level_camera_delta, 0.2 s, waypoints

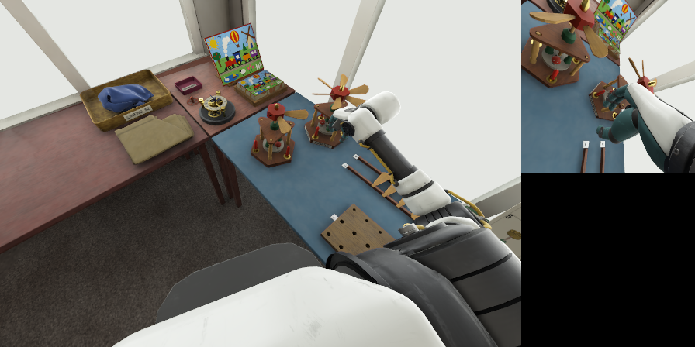R 284 533 527, 13 99 6, -32 -1 95, 40, tips 15 19 125, 24 75 126, 7 75 125, -10 40 66, -21 39 60. Base. Camera 732, 0 83 55, 100 0 0

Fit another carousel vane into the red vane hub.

R544529492492491503500t500499500r500501499l500500500 B500500500
